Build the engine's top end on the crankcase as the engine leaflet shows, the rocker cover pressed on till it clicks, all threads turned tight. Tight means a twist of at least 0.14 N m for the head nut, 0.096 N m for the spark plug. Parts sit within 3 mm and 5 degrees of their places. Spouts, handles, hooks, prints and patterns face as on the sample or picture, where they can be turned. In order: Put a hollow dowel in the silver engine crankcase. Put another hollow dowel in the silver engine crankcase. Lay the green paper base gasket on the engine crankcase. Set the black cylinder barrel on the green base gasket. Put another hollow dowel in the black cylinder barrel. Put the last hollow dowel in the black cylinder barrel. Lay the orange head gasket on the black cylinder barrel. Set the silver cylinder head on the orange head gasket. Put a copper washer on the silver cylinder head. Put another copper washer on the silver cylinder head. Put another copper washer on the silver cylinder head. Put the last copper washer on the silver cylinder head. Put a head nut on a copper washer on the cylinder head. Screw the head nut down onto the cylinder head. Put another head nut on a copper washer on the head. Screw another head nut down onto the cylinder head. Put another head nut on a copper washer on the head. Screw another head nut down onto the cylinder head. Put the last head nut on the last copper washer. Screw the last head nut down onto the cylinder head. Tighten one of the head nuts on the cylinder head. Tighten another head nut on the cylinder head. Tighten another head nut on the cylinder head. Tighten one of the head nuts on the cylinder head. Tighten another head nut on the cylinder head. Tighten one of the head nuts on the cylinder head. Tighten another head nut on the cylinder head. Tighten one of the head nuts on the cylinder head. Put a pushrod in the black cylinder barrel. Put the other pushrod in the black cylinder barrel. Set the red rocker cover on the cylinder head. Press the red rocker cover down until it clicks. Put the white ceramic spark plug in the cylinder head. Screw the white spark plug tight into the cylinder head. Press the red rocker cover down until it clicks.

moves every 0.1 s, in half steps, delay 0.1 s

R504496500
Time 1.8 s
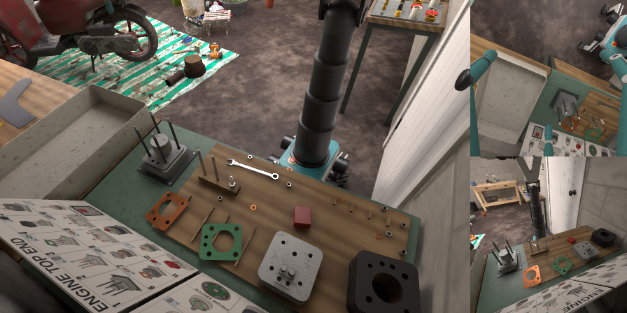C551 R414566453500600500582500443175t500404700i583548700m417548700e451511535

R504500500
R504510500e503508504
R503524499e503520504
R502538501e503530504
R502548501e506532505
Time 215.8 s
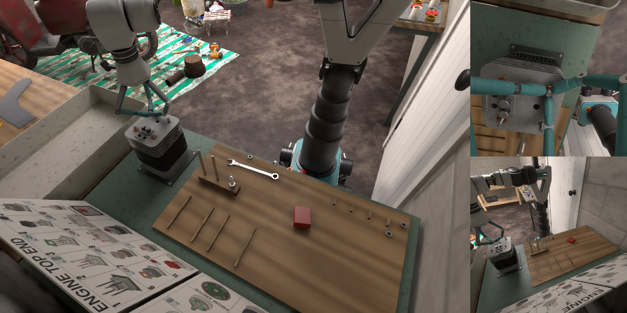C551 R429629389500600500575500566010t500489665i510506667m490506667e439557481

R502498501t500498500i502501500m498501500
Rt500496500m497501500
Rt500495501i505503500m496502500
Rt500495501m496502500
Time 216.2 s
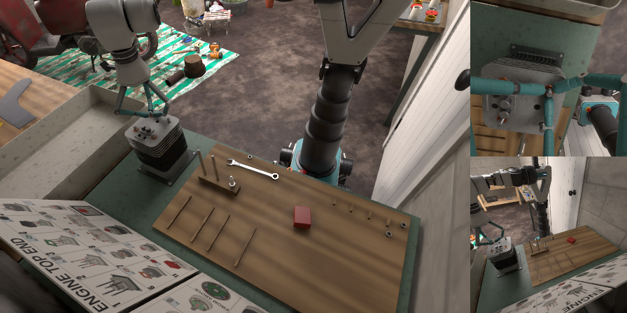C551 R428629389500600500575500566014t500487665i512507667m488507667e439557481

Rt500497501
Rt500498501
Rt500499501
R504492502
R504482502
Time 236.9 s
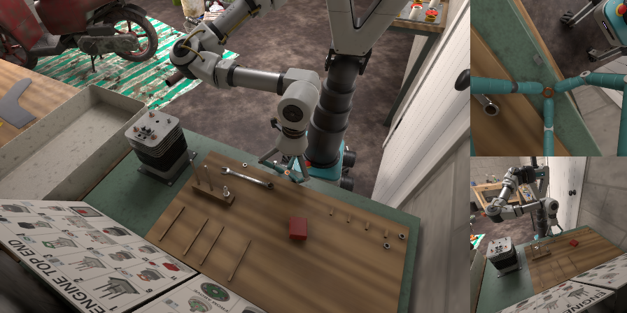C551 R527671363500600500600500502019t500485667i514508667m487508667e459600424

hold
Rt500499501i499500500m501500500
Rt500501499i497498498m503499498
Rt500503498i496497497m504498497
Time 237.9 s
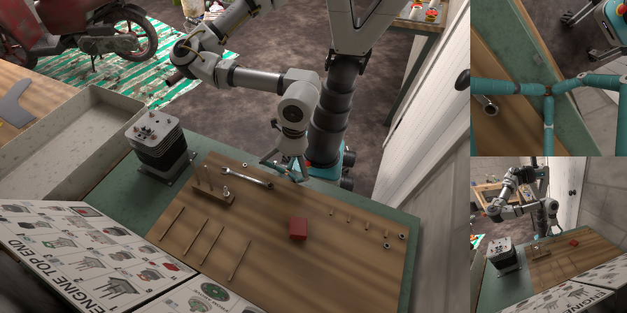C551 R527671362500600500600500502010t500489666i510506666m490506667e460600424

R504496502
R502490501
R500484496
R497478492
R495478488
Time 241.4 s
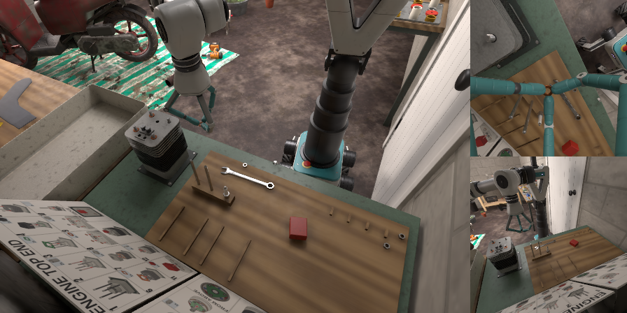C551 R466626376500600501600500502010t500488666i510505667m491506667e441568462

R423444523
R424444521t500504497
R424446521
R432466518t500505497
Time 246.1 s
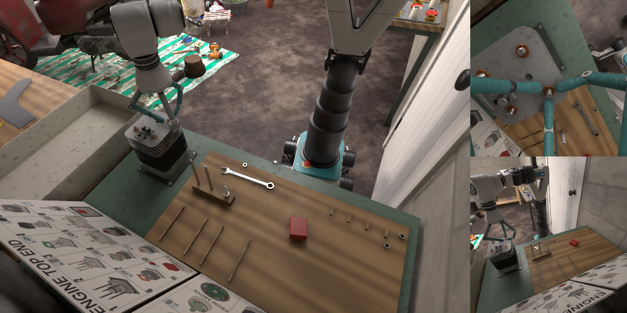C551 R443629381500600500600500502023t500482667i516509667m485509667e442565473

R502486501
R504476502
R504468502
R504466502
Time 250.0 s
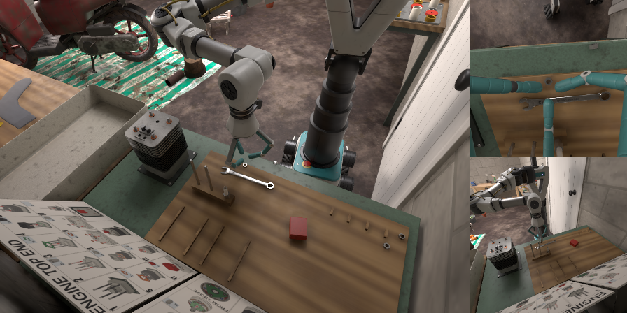C551 R495658369500600501546500411021t500483668i515508667m485508667e446585446

R502556501
R504548502
R504536500
hold
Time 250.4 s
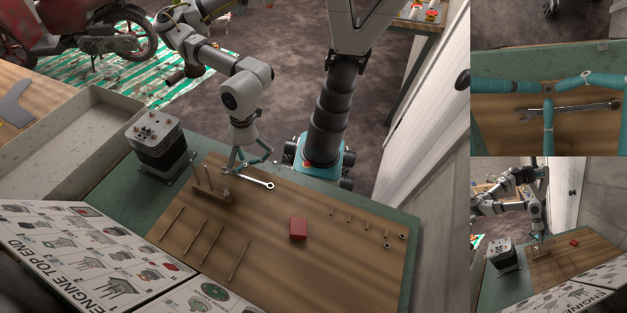C551 R495666369501600500545500411021t500483668i515508667m485508667e447588447

R502508501
R502504501t500499500
Rt500502500i497499500m502499500
Rt500504501i496498500m504498500
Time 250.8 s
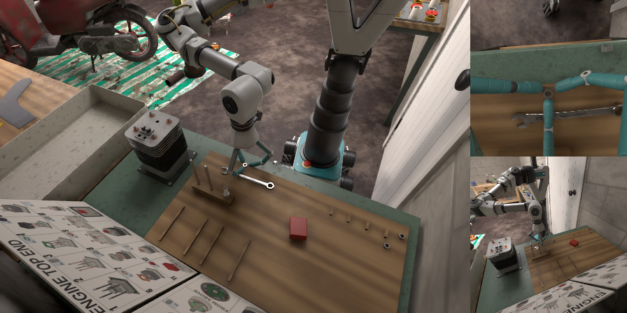C551 R495669369500600500545500411020t500484666i515508667m485508667e447589447

Ri496498500m504498500
Rt500503501i497498500m504498500
Rt500501500i497498499m502499499
Rt500502499i496498498m503498498
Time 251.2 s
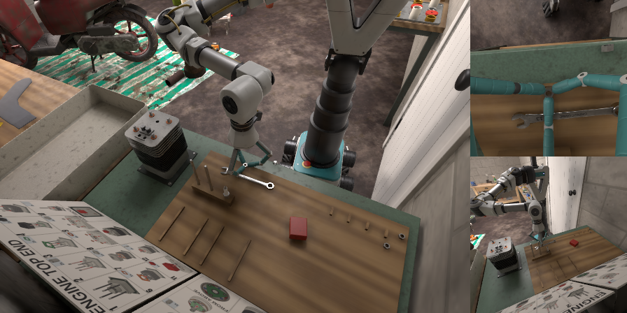C551 R495669369500600500545500411011t500488666i511506667m490506667e447589447

hold
Rm503498499
hold
hold
R504496502
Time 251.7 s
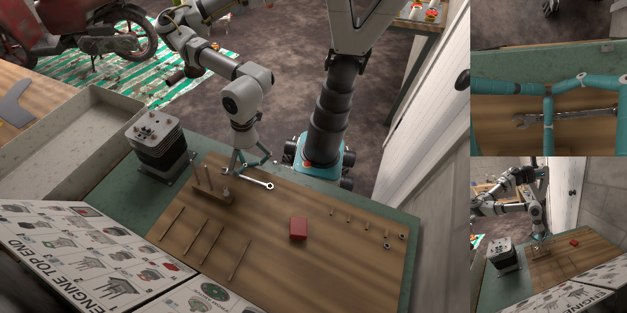C551 R495669369500600500545500411010t500489666i510505667m490506667e447589447

R504492502
R504486502
R502480501
R502478501
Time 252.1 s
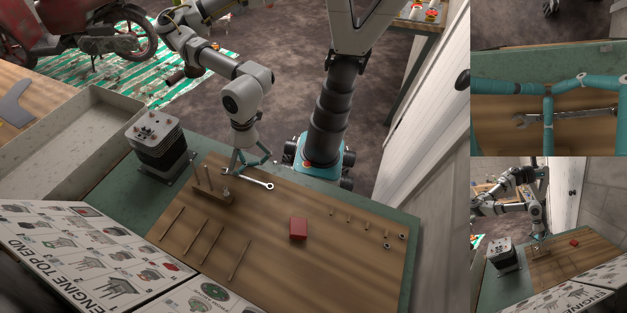C551 R495668369500600500545500411010t500489666i510506667m490505667e447589447

R502480501
hold
hold
hold
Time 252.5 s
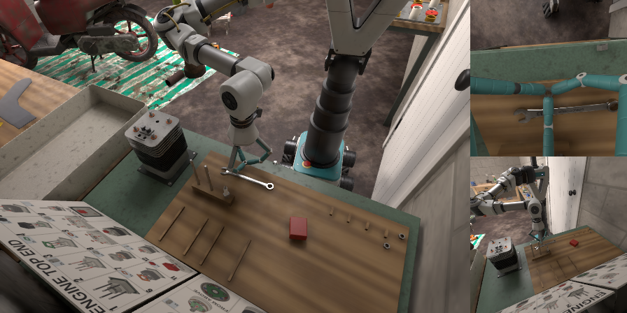C551 R495665369500600500545500411010t500489666i510506667m490505667e447588447

hold
R502488501
R502476501
R495458502500496500500
R485442503500492500500
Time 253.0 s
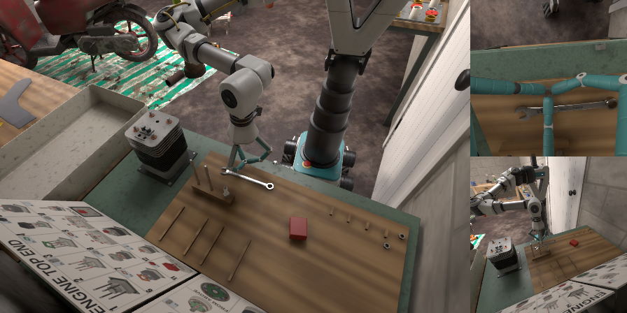C551 R495663369501600500545500411010t500489666i510505667m490505667e447588447

R464430504500484500500
R450426505502478501500
R438424506502474501500
R434424506502472501500
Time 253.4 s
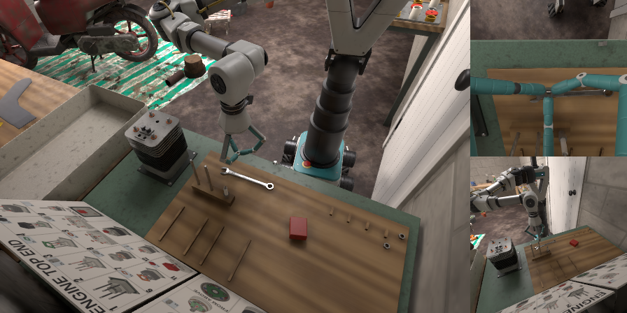C551 R489653369500600500553500415010t500489666i510505667m490505667e445583449

R431424507499472502500
R431424507499472502500
R430426509499472502500i498498499
R431424507502470501500
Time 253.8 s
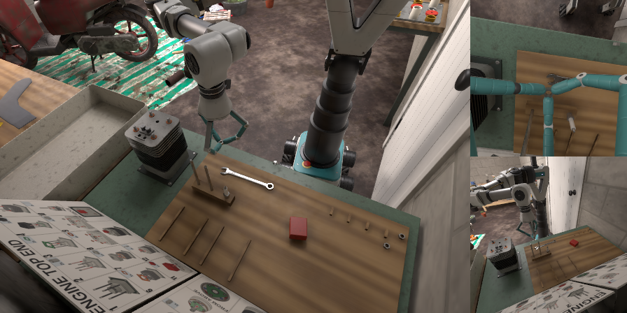C551 R478641370500600500566500425010t500489666i510505667m490505667e443576454

R428428508502470501500
R427428507501470503500e494464524
R422434507501470503500
R419438507499470502500
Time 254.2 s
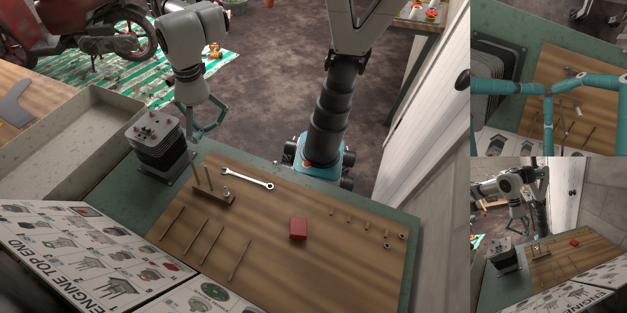C551 R465630371499600500577501437010t500488666i510505667m490505667e442570458

R417444508500470500500
R411450510500470500500
R409456509501470503500
R407462510501470503500
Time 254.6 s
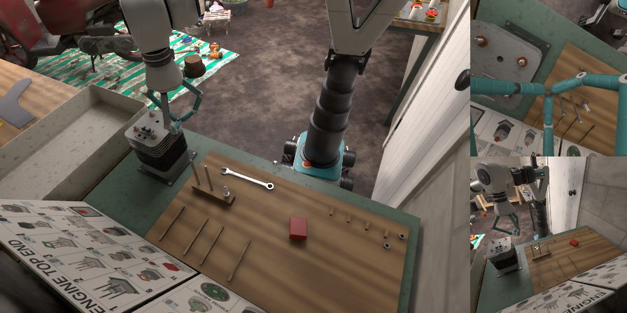C551 R451621372500600500587500451010t500488666i510505667m490505667e441566462

R405468509501470503500
R405472509501470503500
R405476509501470503500
R407480510499472502500
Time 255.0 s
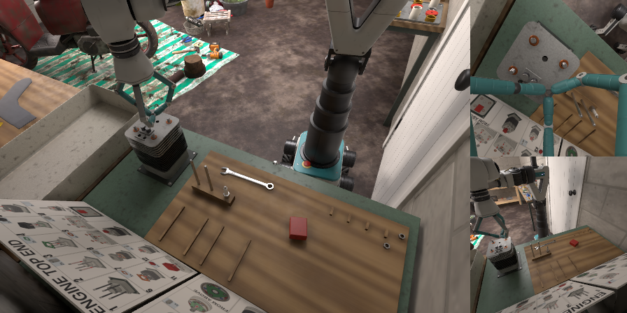C551 R435616374499600500594501466010t500488666i510505667m490505667e441565463

R419496507499476502500
R435514507499480502500
R461526505
R480526503
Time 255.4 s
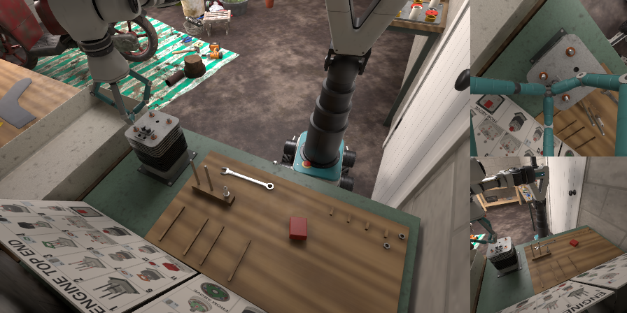C551 R422617375499600500598501479010t500488666i510505667m490505667e441565463

R496518503
R501508503
hold
hold
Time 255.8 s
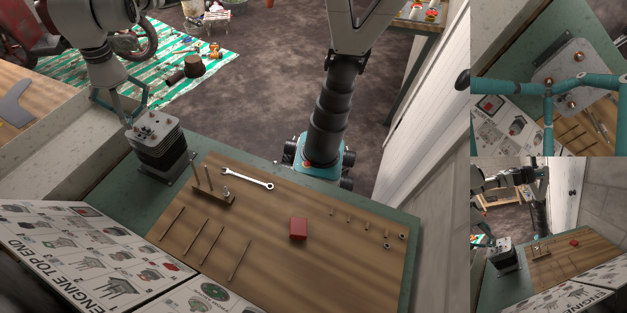C551 R420620375498600500598502480010t500488666i510505667m490505667e441565464

hold
R504502500
R504510500
R504520500501500503500t500503499i498499500m503498498
R503528499500500504500
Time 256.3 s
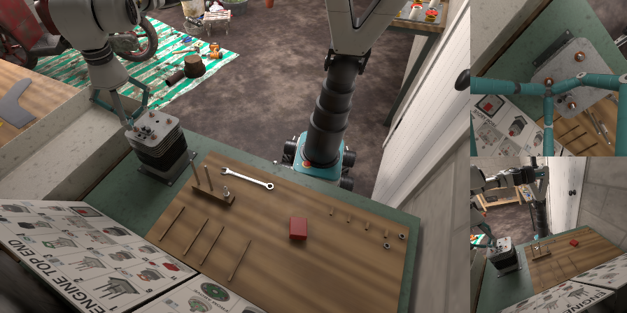C551 R420621375498600500598502480010t500489666i510505667m490505667e441566464

R502528501
R503522499500500504500
R503514499
R503508499
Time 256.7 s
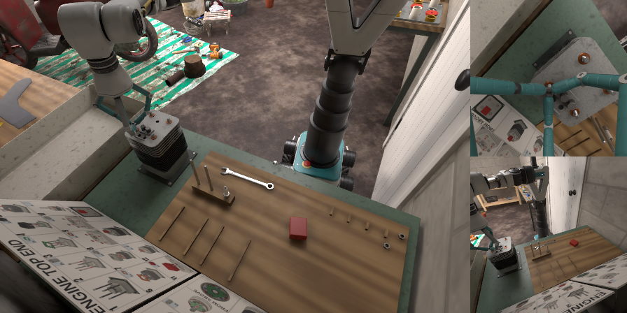C551 R420626375496600500598504480010t500489666i510505668m490505667e441567464

R504504500
hold
R505500503t500502499i496499498
hold
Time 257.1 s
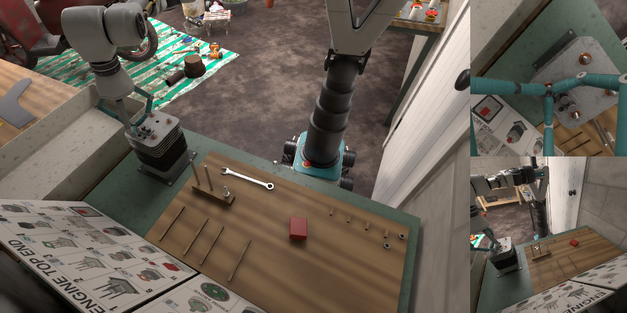C551 R420627375495600500598505480010t500489666i510505668m490505667e441567464

R503498504
R501498503
hold
R500498500
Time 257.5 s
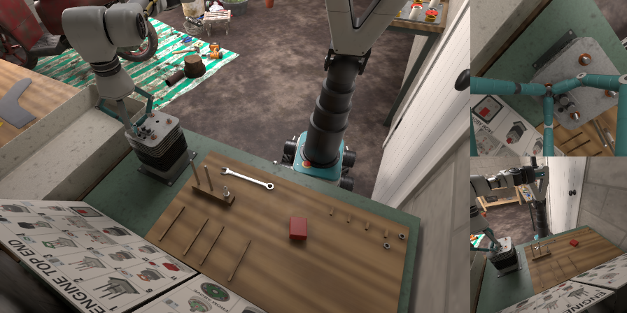C551 R420627375495600500598505480010t500489666i510506667m490505667e441567465

R502500501
hold
R504500502499500497500
R502500501500500496500t500501499i498498499m502499499
R502502501499500493500
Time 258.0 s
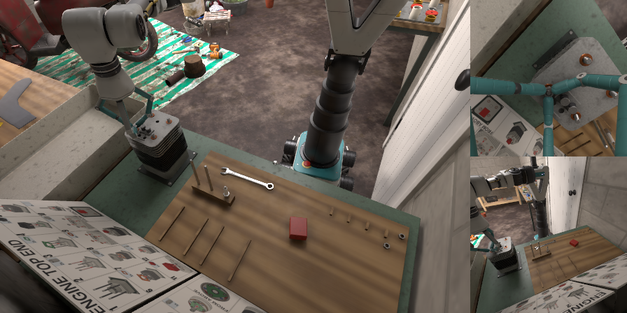C551 R420628375496600500598504480010t500489666i510506667m490505667e441567465

R502502501499500493500
Ri499500500m501499500
Rt500500501i500501500m499500500
R502500501501500498500t500498501i501501500
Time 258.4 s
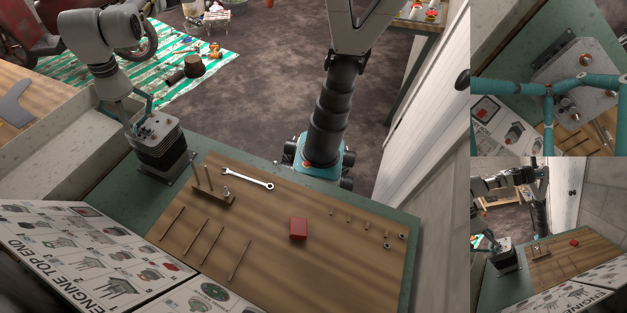C551 R420628375499600500598501480010t500489665i510506668m490505667e441567464

Ri502501500m498501500
Rt500497500
Rt500499500
Rt500499500i501501500m499501500
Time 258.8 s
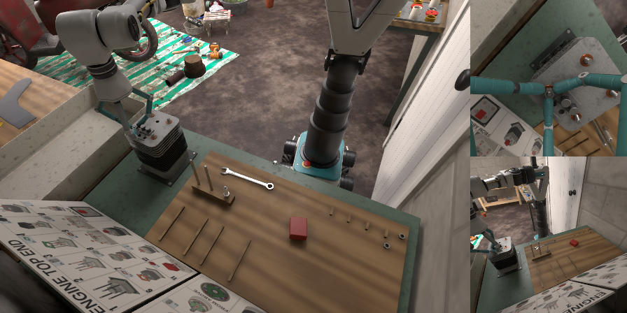C551 R420629375500600500598500480015t500486666i512507668m488506667e441567464

hold
R504494502t500499501m499501500
hold
Rt500499501
R504496502
hold
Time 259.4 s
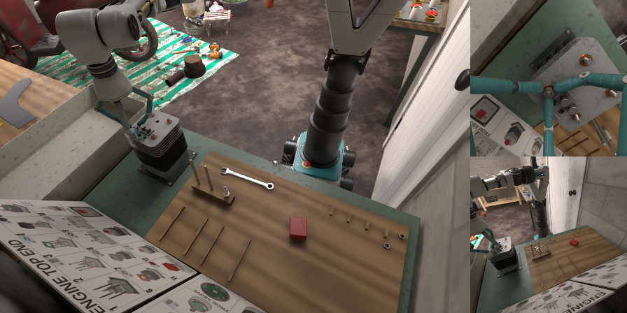C551 R420628375500600500598500480018t500485668i513508668m487508667e441567464

hold
R504496502500490500500
R502496501500478500500
R502496501500468500500
R502498501500462500500e500494500
R502498501500460500500
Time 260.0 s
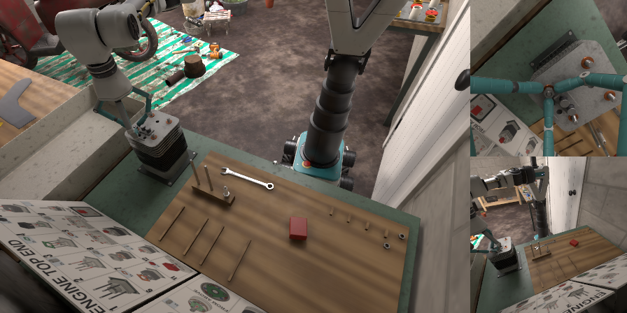C551 R420628375500600500599500490018t500485668i513508668m487508667e441567464

R502496501499458502500
R502498501500458500500
R502496501500458500500
R502498501500460500500
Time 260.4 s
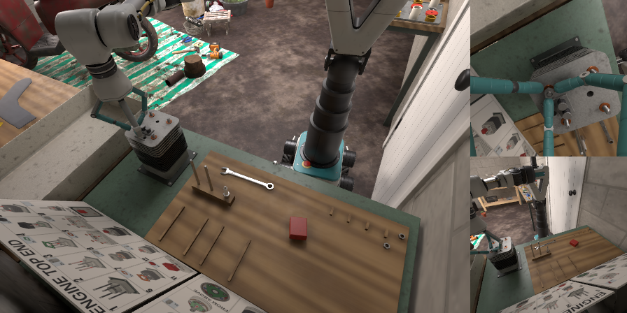C551 R420628375500600500599500513018t500485668i513508668m487508667e441566464

R502496501500466500500
R504496502500476500500
hold
hold
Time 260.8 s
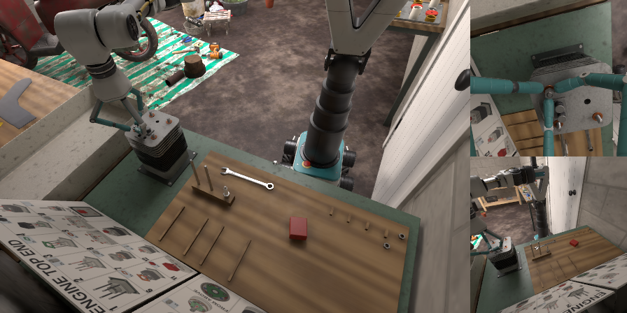C551 R420628375500600500595499532018t500485668i513508668m487508667e441566464

hold
hold
R502498501499496502500t500503500i498498500m502499500
R502498501499500502500t500505500i496497500m504498500
R502498501500536500500t500505500i496497500
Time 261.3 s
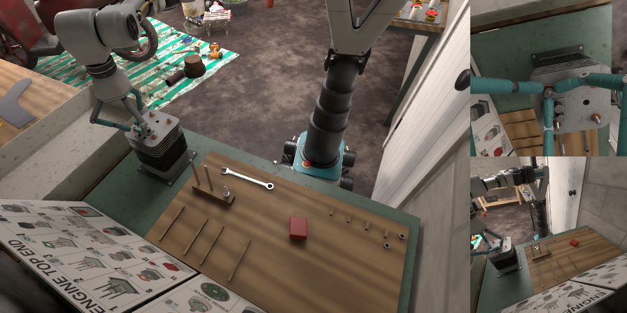C551 R420628375500600500594500535017t500486668i513508668m487507667e441566464

R504496502500580500500t500500499i499499499m501500499
R503498504500614500500t500504497i494497496m506497496
R503498504500628500500t500508494i488495492m511494493
R503496504500630500500t500511493i484492490m514492491
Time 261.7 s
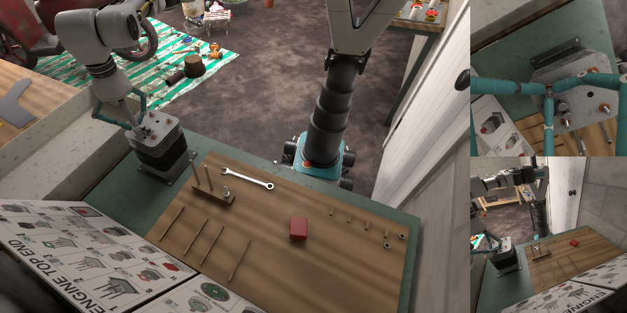C551 R420628375500600500600500502012t500489667i511505668m489507667e441567464

R504496502500624500500t500507496i489495494m510493494
R504496502500592500500t500502500i497498499m503497499
R504496502500550500500t500498501i501501501m498500500
R502496501500484500500t500498500i502502500m497500500e500496500
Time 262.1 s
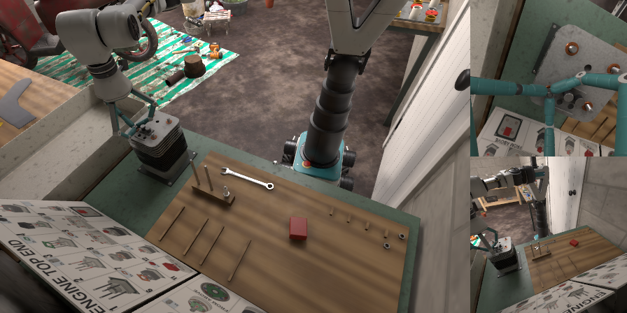C551 R420628375500600500579500439008t500491665i510504667m491507667e441567464

R502496501500426500500t500497500i502502500m497501500
R502496501500388500500m498501500
R503496499500372500500i501501500
R503498499500370500500t500499500m501500500
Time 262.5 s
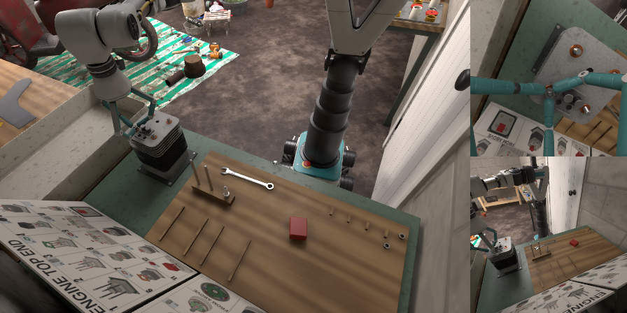C551 R420628375500600500592500460015t500488666i513506667m487508667e441567464

R503498499500376500500t500501502i497500500m502498501
R503498499499408502500t500503502i495498500m503497501
R504496500499450502500t500504501m504497500
R504496502500516500500t500500499i499500499m501499499
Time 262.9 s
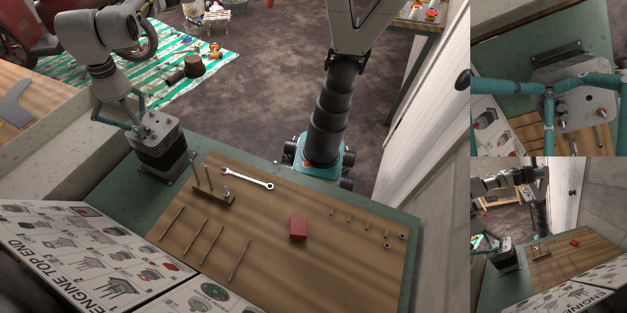C551 R420628375500600500596499526012t500489668i511506667m488507668e441567464

R503496504500574500500t500504496i494497496m506497496e500496504
R503498504500612500500t500509494i489494493m511494493
R503496504500630500500t500508495i490495494
R503496504500632500500i490495494
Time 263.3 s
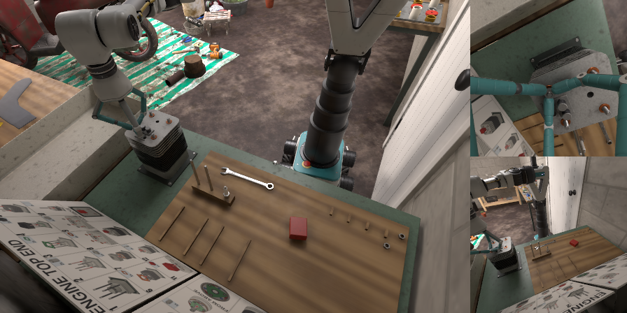C551 R420628375500600500600500502009t500491666i510505667m490506667e441567464

R503496504500624500500t500505497i492496495m508495495
R503496504500592500500t500502499i497498498m503498498
R504496502500548500500t500499500i500500501m499500500
R502496501500484500500t500498500i501501500m499501500
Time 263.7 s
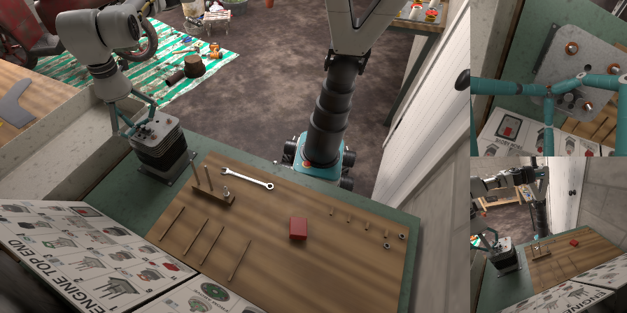C551 R420628375500600500579500439009t500491666i510505667m490506667e441567464

R502496501500426500500t500498500i501501500m499501500
R503496499500388500500t500498500i502501499m498501500
R503496499500372500500t500498500e500498496
R503496499500368500500
